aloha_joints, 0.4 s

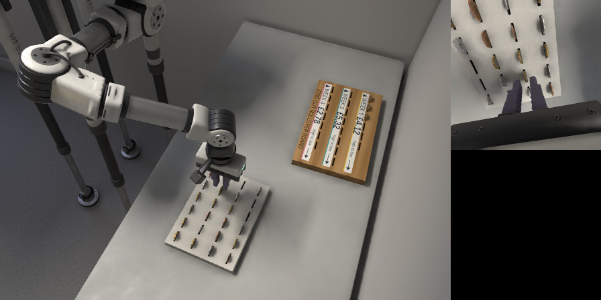R joints 87 106 -105 121 -83 69 114, 602 -201 55, 0 0 -100, -99 -12 0, 16. Torso joints 609. Base. Camera 897 -682 978, -30 51 -81, 86 51 0
[1.515, 1.857, -1.826, 2.116, -1.447, 1.209, 1.996, 0.14, 0.609, 0.000, 0.000, 0.000]

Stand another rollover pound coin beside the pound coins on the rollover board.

[1.505, 1.839, -1.856, 2.109, -1.475, 1.193, 2.002, 0.14, 0.609, 0.000, 0.000, 0.000]
